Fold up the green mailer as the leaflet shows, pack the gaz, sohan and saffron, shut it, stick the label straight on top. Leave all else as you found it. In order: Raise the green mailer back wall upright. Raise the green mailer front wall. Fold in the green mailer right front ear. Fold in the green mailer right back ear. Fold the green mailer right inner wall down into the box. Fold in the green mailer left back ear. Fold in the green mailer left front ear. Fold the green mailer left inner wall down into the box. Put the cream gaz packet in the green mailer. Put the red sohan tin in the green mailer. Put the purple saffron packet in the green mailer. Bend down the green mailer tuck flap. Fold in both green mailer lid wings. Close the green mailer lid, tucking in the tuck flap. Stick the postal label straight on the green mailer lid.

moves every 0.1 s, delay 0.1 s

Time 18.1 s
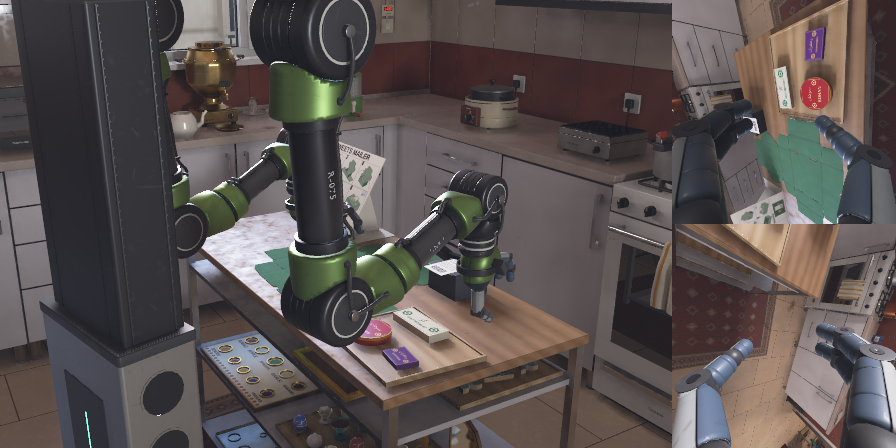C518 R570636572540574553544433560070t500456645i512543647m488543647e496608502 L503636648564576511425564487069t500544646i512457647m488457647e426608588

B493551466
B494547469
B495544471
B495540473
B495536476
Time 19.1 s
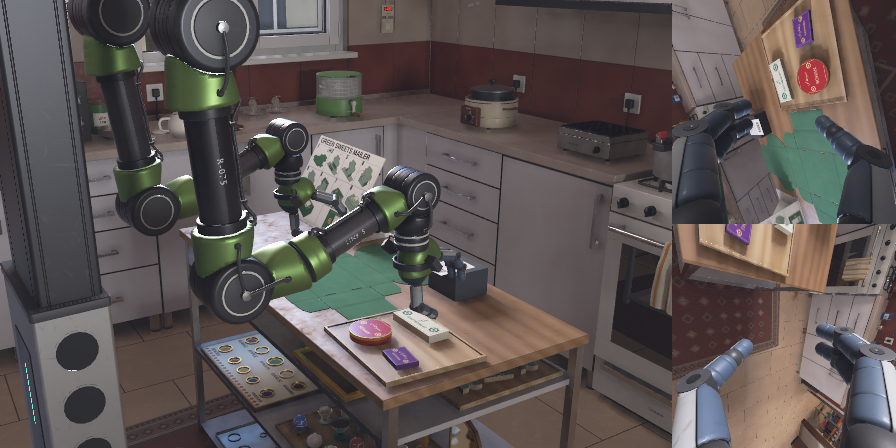C518 R549637576549575545554433552070t500456645i512543647m488543647e464608519 L496636663564577499423564501069t500544646i512457647m488457647e411608617

B498511493
B499507495
hold
B500504499
B501510500
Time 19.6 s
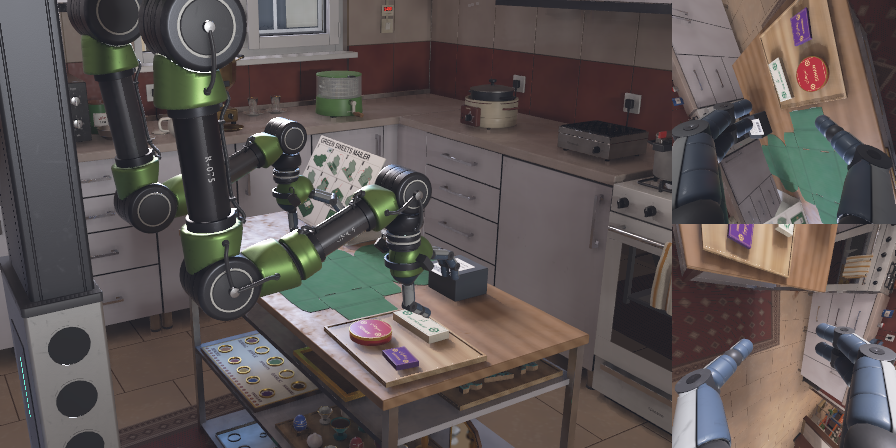C518 R547637576550574545554433551070t500456645i512543647m488543647e461608521 L496636664564576499424564502069t500544646i512457647m488457647e409608620

B501519499
B502526499
B502533498
B503540498
B503546497
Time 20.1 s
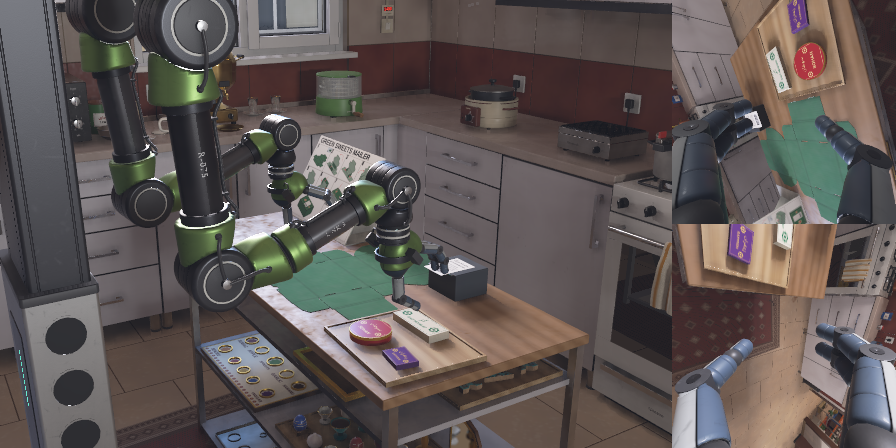C518 R541637588550574544555433551070t500456645i512543647m488543647e454608534 L490636676564577498423564502069t500544646i512457647m488457647e403608633

B504552497
B505557497
B505561497
B505564496
B505568496
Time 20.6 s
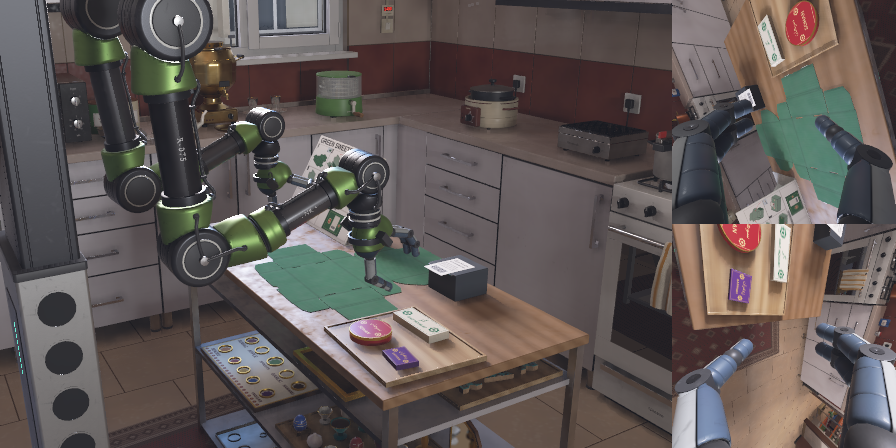C518 R530637610550575544555433550070t500456645i512543647m488543647e444608554 L480636699564577498423564503069t500544646i512457647m488457647e394608653

B506571496
B506572496
B505572496
B505572496
B505571496
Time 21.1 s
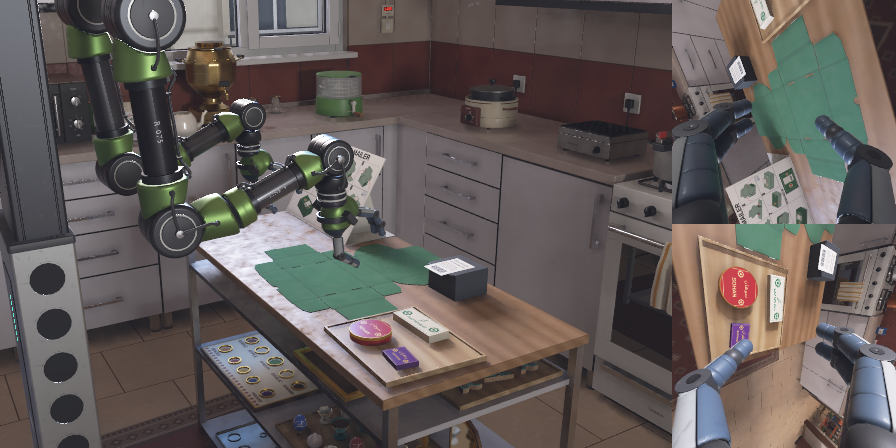C518 R513637645551575543556433549070t500456645i512543647m488543647e425608593 L465636735564577497424564504069t500544646i512457647m488457647e377608693

B506569496
B505567496
B505564497
B505560497
B505555497
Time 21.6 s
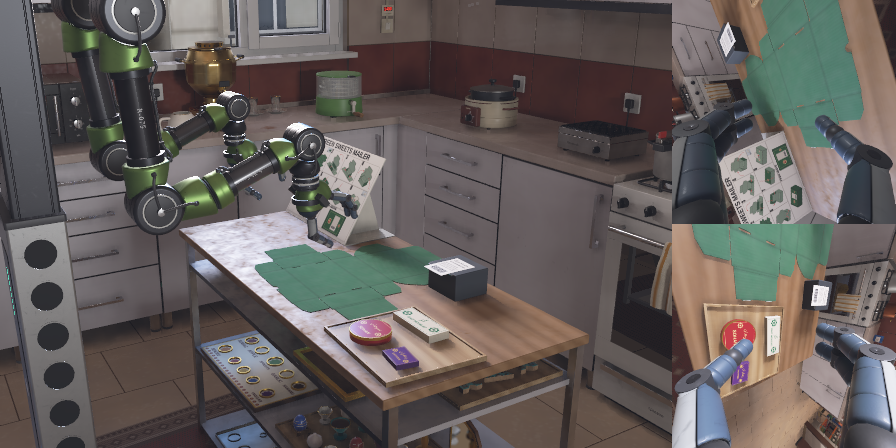C518 R501637672551575542557433549070t500456645i512543647m488543647e414608618 L453636762564576496424564505069t500544646i512457647m488457647e366608718

B504549497
B503543498
B502537498
B502531498
B502524498
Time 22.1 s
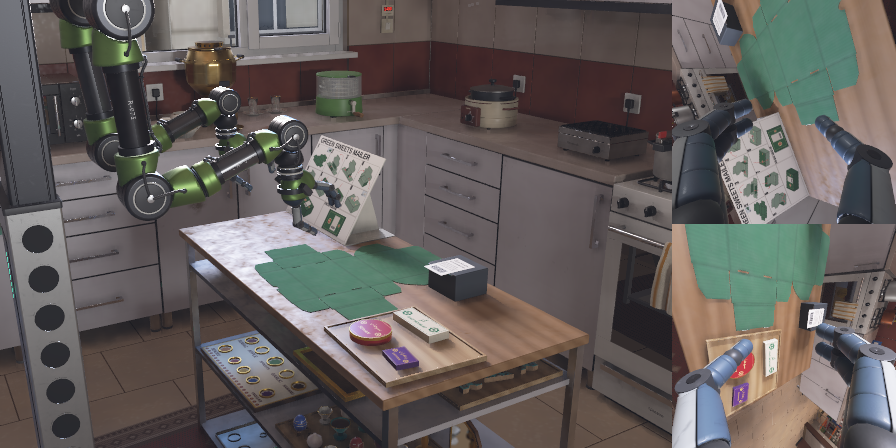C518 R491637693552575542557433548070t500456645i512543647m488543647e402608643 L445636784564576495424564506069t500544646i512457647m488457647e356608744

B501516499
B500508500
hold
hold
hold
